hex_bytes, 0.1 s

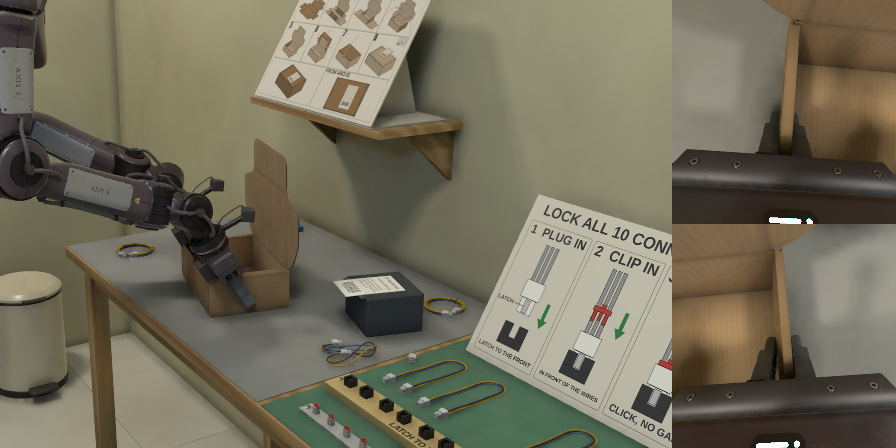R -154 621 1489, 47 87 18, 37 0 -93, 17. L -237 628 1699, 45 87 18, 37 0 -93, 9. Base. Camera 1452, 1 30 95, 100 -3 0

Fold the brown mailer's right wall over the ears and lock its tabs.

7F4805814800800800E058018008007FF7F37FBFEF800800800
